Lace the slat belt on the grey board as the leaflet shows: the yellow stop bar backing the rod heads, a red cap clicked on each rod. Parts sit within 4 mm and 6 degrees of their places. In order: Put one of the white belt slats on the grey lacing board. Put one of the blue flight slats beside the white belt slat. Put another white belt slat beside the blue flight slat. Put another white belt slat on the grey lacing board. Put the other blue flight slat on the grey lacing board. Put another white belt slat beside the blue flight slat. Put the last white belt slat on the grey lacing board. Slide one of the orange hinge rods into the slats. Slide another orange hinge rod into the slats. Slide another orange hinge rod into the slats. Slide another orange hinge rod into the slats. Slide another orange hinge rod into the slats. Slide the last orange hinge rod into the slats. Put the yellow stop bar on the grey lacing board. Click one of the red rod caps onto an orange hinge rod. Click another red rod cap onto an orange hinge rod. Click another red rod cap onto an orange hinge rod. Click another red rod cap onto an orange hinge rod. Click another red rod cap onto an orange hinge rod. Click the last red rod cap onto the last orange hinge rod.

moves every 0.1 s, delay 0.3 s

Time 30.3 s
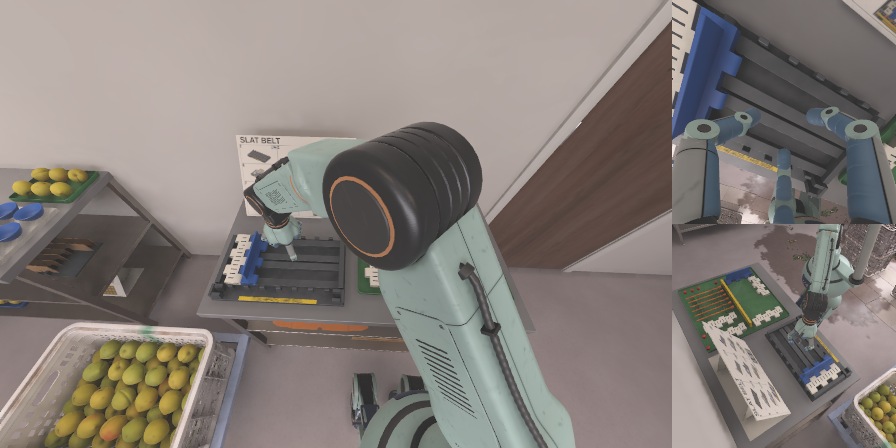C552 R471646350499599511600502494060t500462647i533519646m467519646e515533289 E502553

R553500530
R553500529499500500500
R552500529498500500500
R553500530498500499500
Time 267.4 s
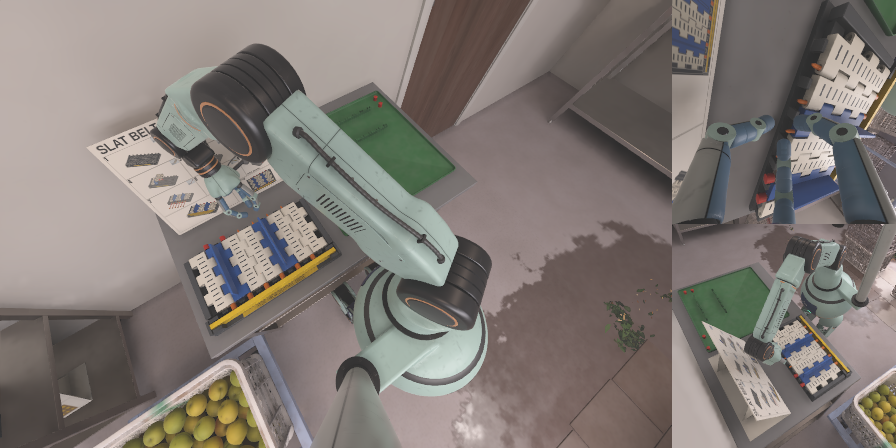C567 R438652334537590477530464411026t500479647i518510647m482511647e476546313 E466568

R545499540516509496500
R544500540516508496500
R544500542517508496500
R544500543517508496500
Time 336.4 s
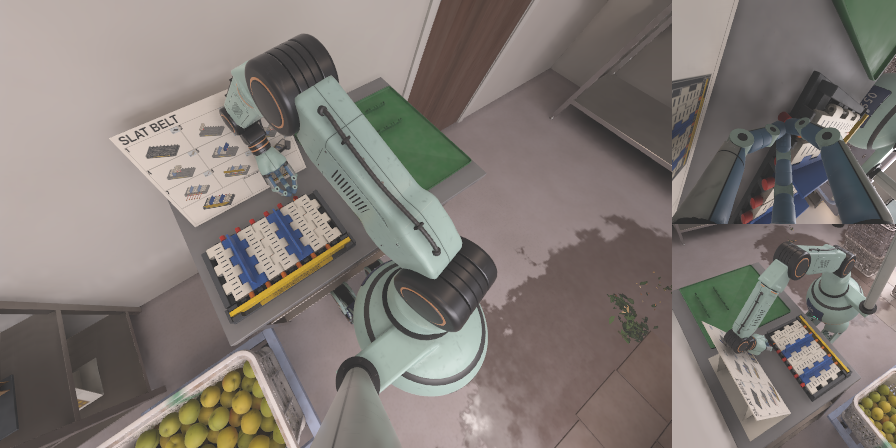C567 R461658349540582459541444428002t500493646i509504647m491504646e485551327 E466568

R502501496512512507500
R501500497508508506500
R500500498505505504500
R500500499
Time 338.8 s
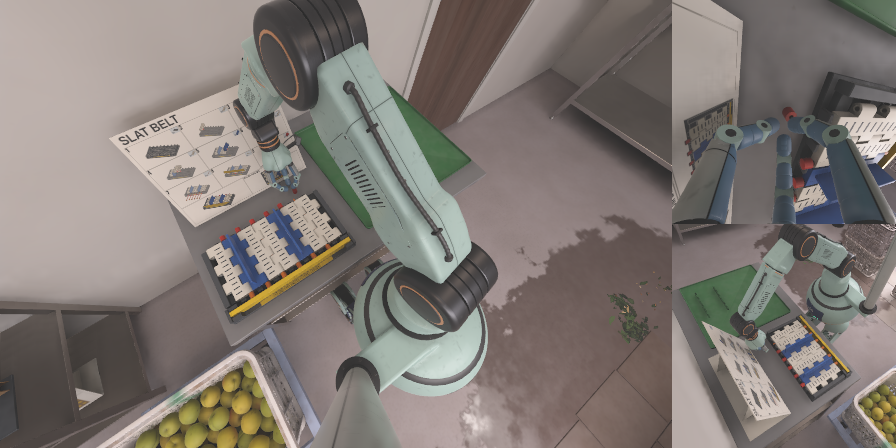C567 R460658355518595474526470408013t500485647i513507646m488507646e492540325 E466568

hold
hold
R501491500501500501500t500495500i504502500m495503500
R502483499503500502500
R505485498508499506500
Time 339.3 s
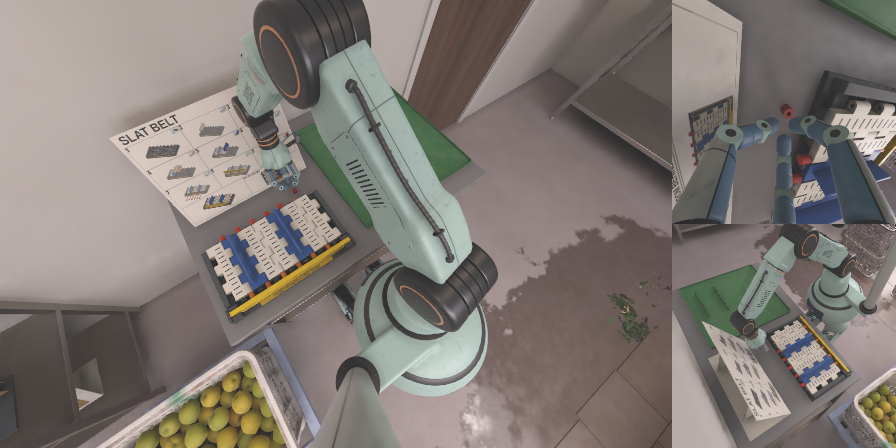C567 R460658355518595474526470408013t500485647i513507646m488507646e492539325 E466568

R507493496512498509500i502501500
R509498496514498510500
R508501496514498509500
R505508497510499506500
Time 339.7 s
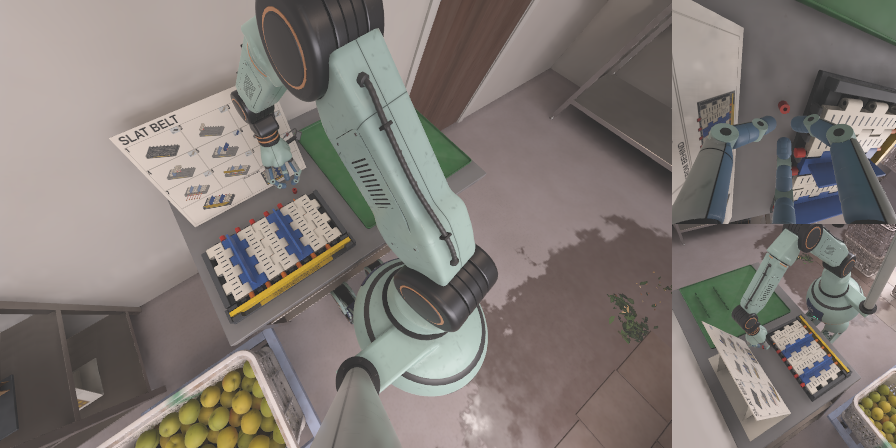C567 R462653354510598485530482406023t500480647i516509646m483510646e497530319 E466568

R503514499505499503500
R501512500
R500506500
hold
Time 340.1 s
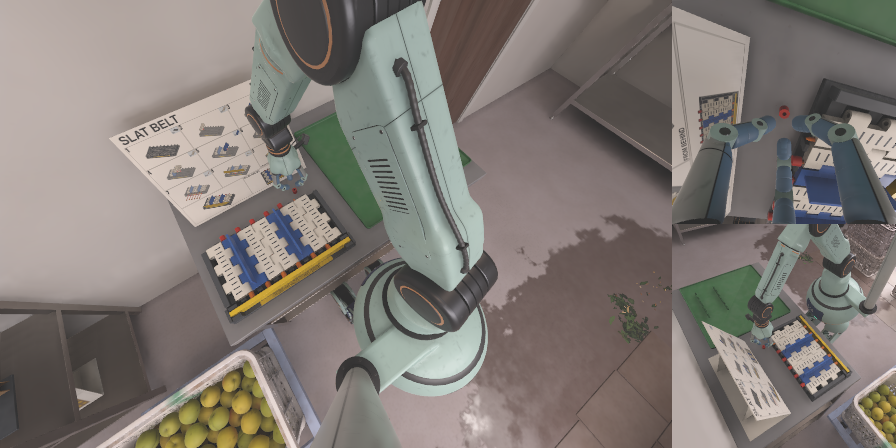C567 R463655353501600499532499405023t500480647i517509646m483510647e500525316 E466568

hold
hold
R500506500
R501512500500500501500
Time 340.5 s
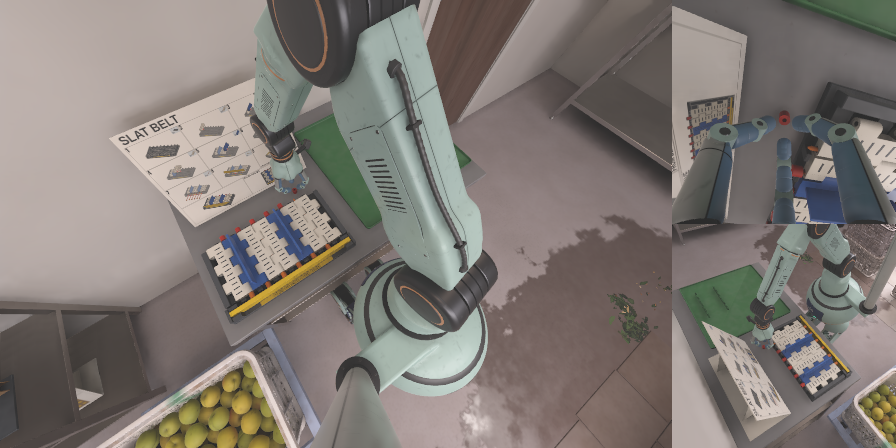C567 R464657353500600500533500406023t500480647i517509646m483510647e500526316 E466568

R501514500
R500512500
R500508500
R500504499
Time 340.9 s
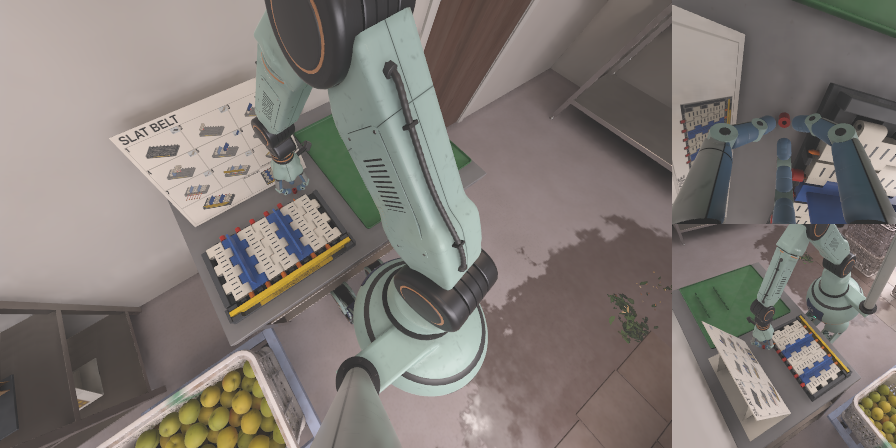C567 R464661353500600500533500406023t500480647i517509646m483510647e499528318 E466568

hold
hold
hold
Rt500505500i496498500m504498500
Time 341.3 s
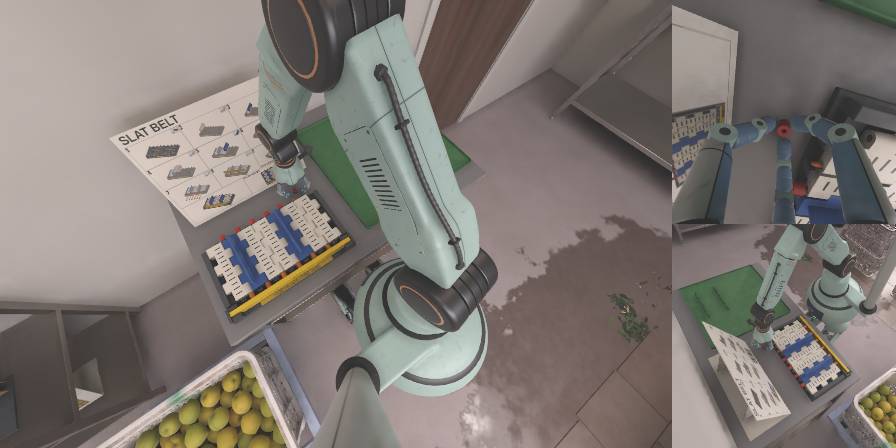C567 R464664353500600500533500406023t500480647i517509646m483510647e498529319 E466568

hold
Rt500505500i496498500m504498500
Rt500505500i496498500m504497500
Rt500505500i496498500m504497500
Rt500501499i499499499m501499499
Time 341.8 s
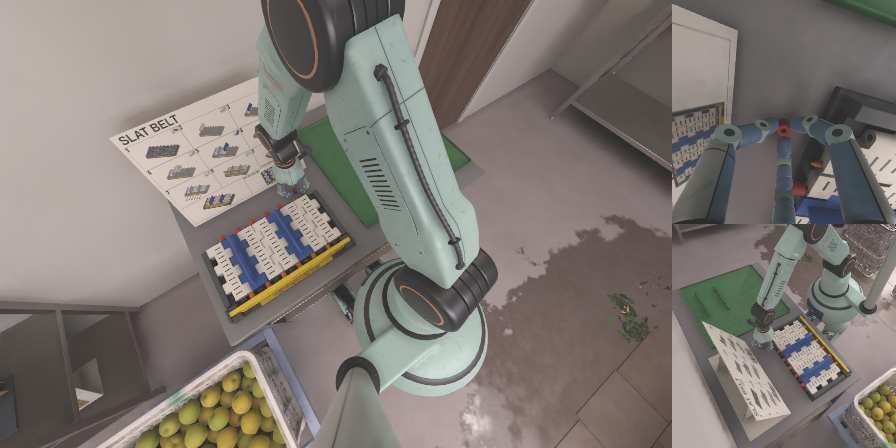C567 R464663353500600500533500406015t500485647i514508647m486508647e498529318 E466568

Rt500504497i494496496m506497496
Rt500509495i489493493m511494493
Rt500511494i486492492m514492492
Rm513493493
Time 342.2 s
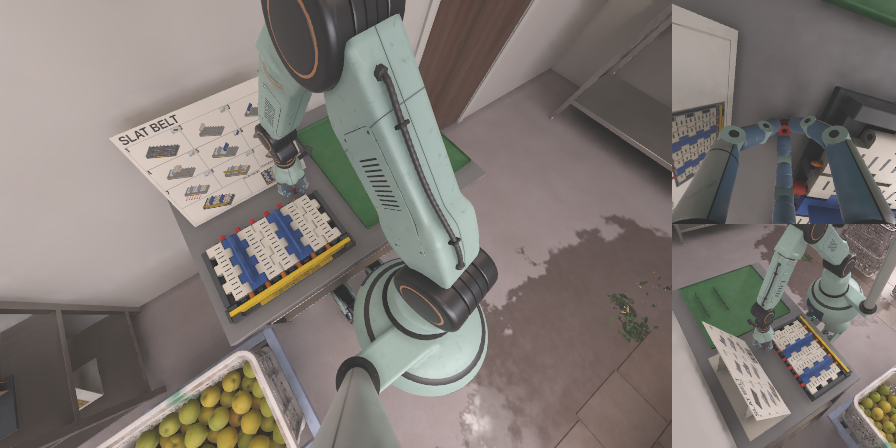C567 R464663353500600500533500406012t500487647i513507646m487507647e498529318 E466568

Rt500510495m512493493
hold
hold
R501489501501501499500
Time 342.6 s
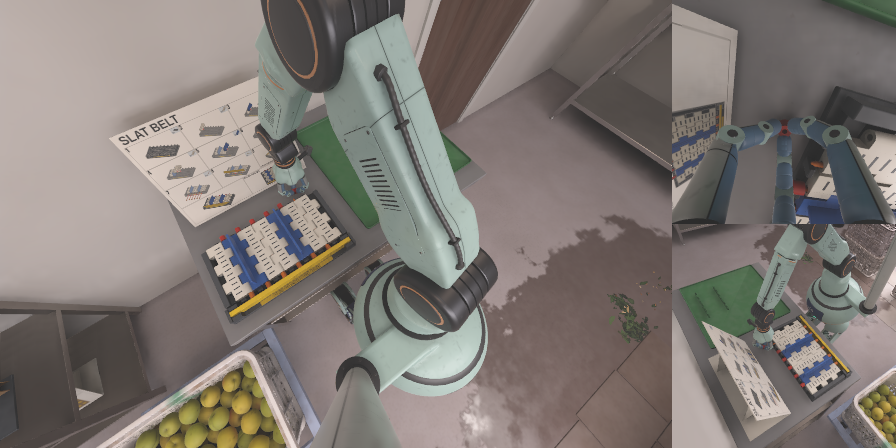C567 R464663353500600500533500406010t500488646i512507646m489507646e498529318 E466568

R504478503502504497500
R514481509505514491500
R523491517510524486500
R528497522514530483500
R530500522517531483500
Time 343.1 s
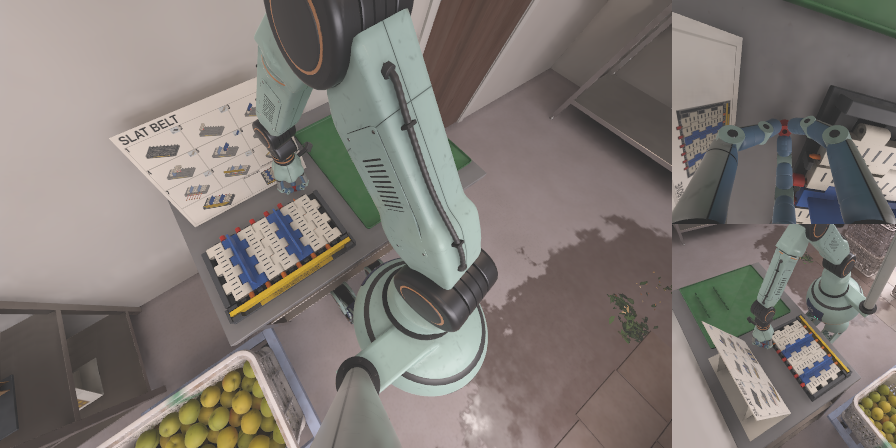C567 R465658354503600502528501404010t500488646i512507646m489507646e500526316 E466568

R531501522520531484500
R530501523522530484500
R530502522524528485500
R530503522526526487500
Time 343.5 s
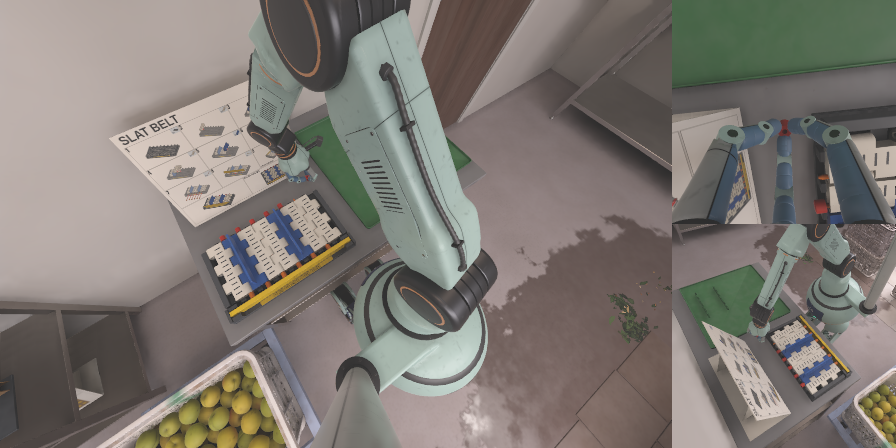C567 R481656365534593518482525405010t500488646i512507646m489507646e497529317 E466568

R531502523529525488500
R531502523530523489500
R530503521531521490500
R527504519529517491500
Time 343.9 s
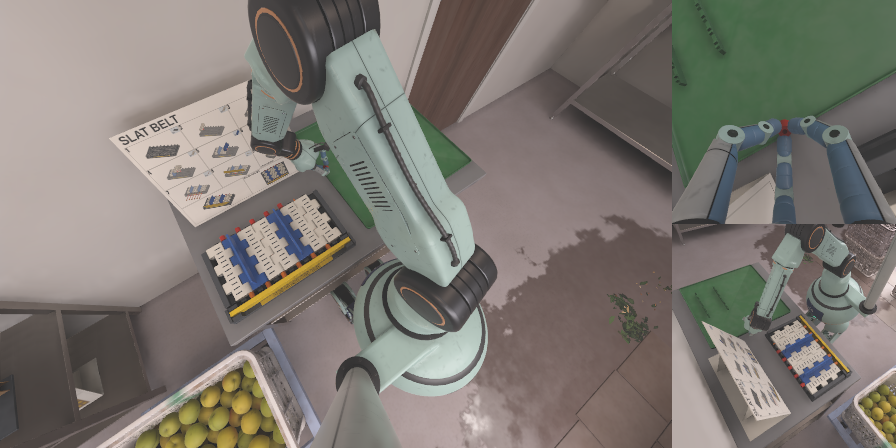C567 R493656373556577528458557429010t500488646i512507646m489507646e492538322 E466568

R518510512519510494500
R508516505509505497500
R503515501
R501511500501500499500
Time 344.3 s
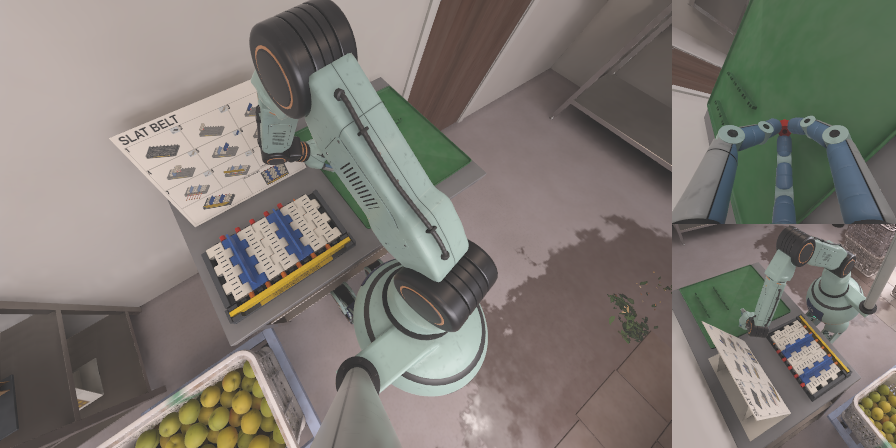C567 R505657382575555538453584472010t500488646i512507646m489507646e488549329 E466568

R500506500
R500503500
hold
hold
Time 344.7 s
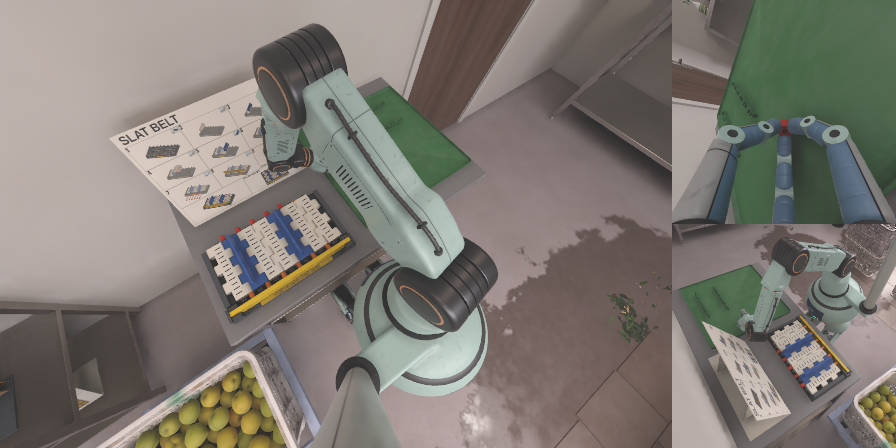C567 R506662383577551538454586477010t500488646i512507646m489507646e486554331 E466568

hold
Rt500505498i493496496m506496497
Rt500501500i499500500m501500500
Rt500498500i502501500m498501500
Rt500496500i504502500m497502500
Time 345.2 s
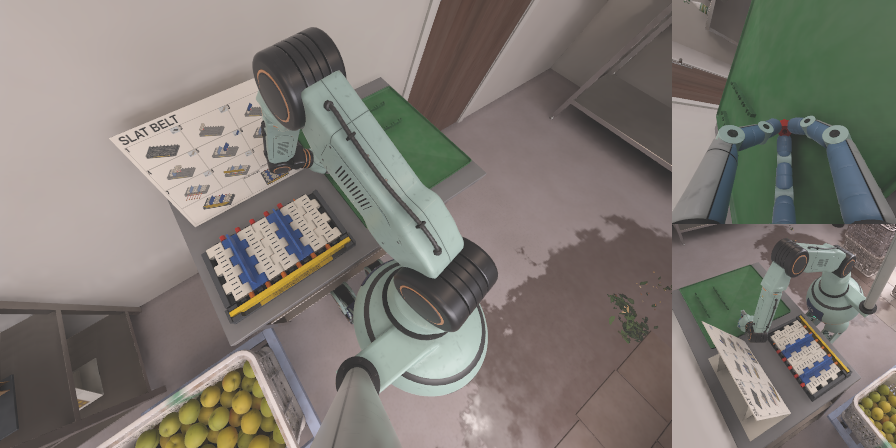C567 R506663383577551538454586477010t500488646i512507646m489507646e486554331 E466568

Rt500493500i505503500m494503500
Rt500493500i505503500m494503500
Ri503502500m496502500
hold
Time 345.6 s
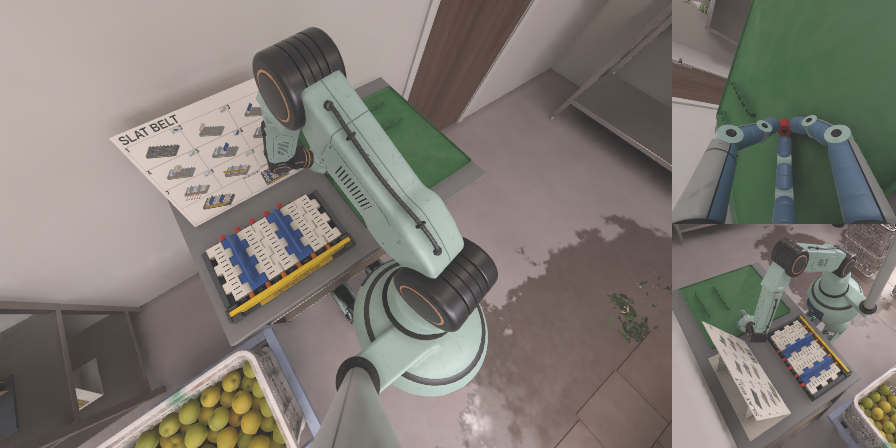C567 R506663383577551538454586477019t500483646i516509646m485509646e486554331 E466568

hold
Rm499500501
hold
Rm499501501
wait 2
R500495500
R500486500
R500482501499500504500
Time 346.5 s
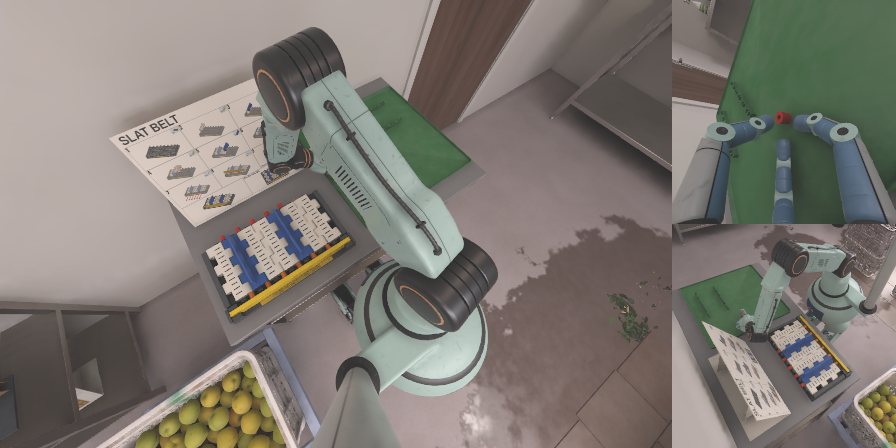C567 R506663383577551538454586477027t500478646i518510646m481510647e486554331 E466568

R501485501496500510500
R503490502492500516500
R505495502488500521500
R506497503487500525500
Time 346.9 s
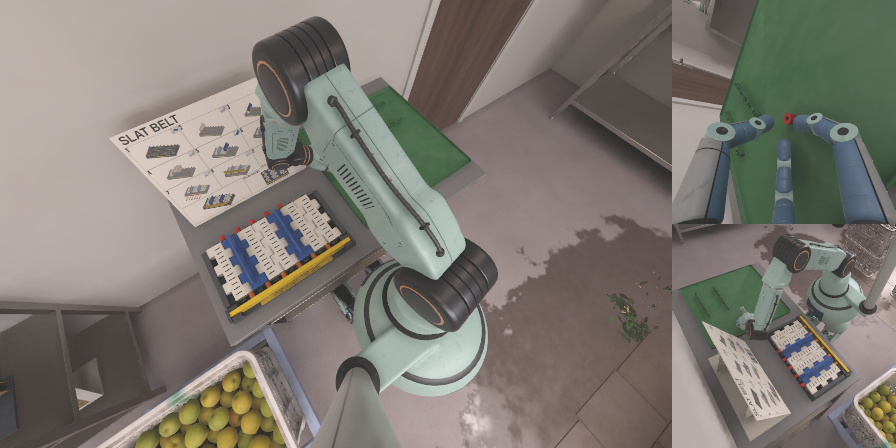C567 R506657383574555538450583476027t500478646i518511646m481511647e490546328 E466568

R506498503486500527500
R506498503486500527500
R505498504487500527500
R505498503487500525500
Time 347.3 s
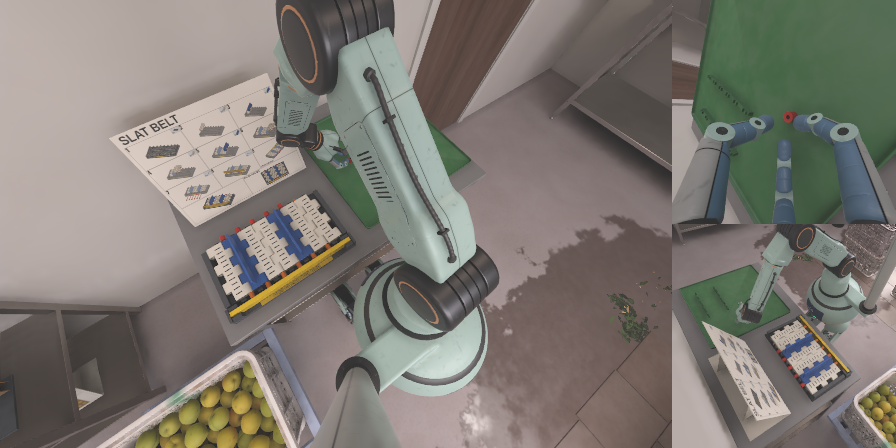C567 R508656384552581526427558464027t500478646i518511646m481511647e504532327 E466568

R505499503488500524500
R504501503491500519500
R503505502494500513500
R501506501496500507500
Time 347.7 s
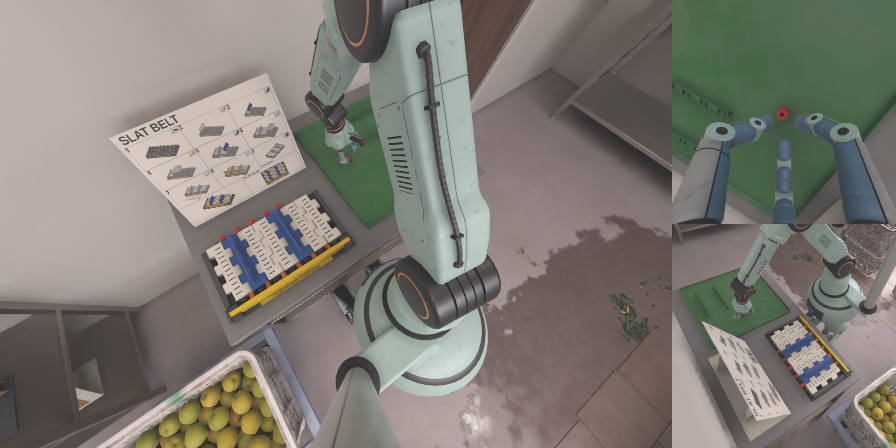C567 R509656384517598508412519456028t500478646i518511646m481511647e517527328 E466568

R500504501498500503500
hold
hold
hold
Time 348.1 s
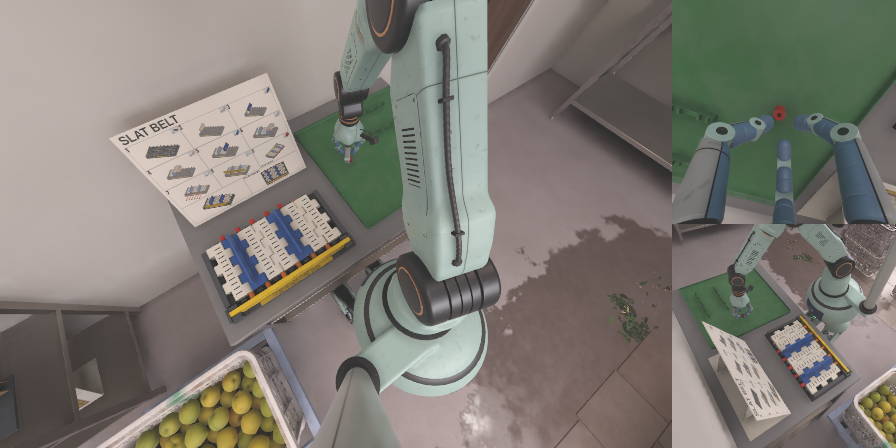C567 R509657385501600501411501455027t500478646i518511646m481511647e521528331 E466568

R500497498502500497500
R499495498504500492500
R497496497507500486500
R496499496509500481500
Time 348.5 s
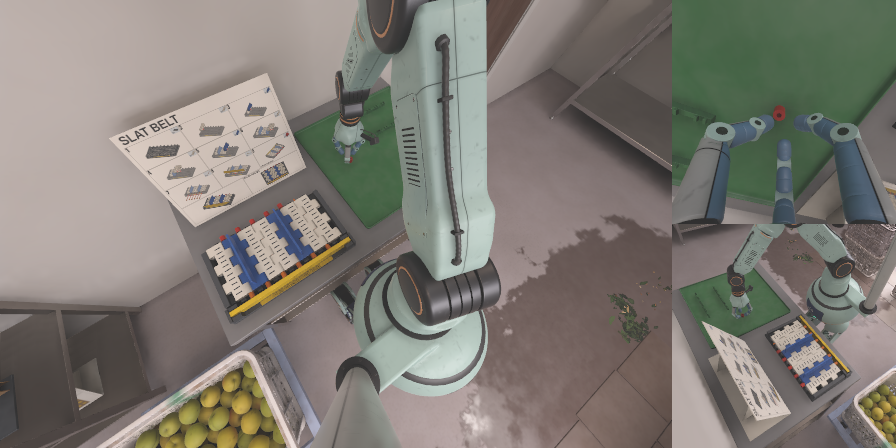C567 R509657385502600501411502455027t500478646i518511646m481511647e521528330 E466568

R495501496511500476500
R495501496513500473500
R494501496515500472500
R494502496515500472500
